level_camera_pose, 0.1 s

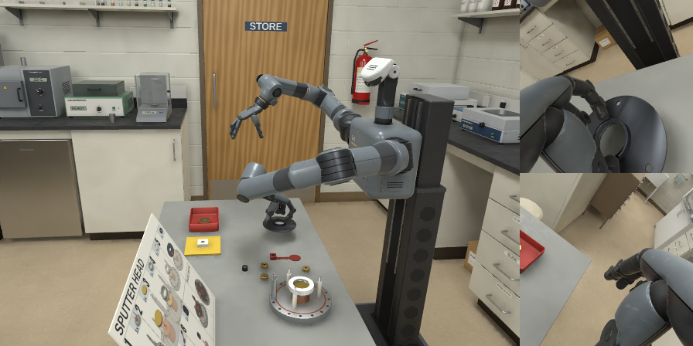R -48 391 1618, 0 100 1, -99 0 -10, 96, tips 17 -13 122, 29 106 123, 6 107 125, -18 107 121. L 79 626 1282, -1 100 1, -79 0 -61, 26, tips 16 -18 108, 27 -75 109, 6 -45 63, -14 -43 56. Base. Camera 681, 1 33 95, 100 -2 0
R488598654500600501401500490096t500500500i500500500m500500500r500500500 L520657570499600501421500439026t500500500i500500500m500500500r500500500 B500500500

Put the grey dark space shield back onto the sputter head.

L521652557500600502420501439011t501488497i499511497
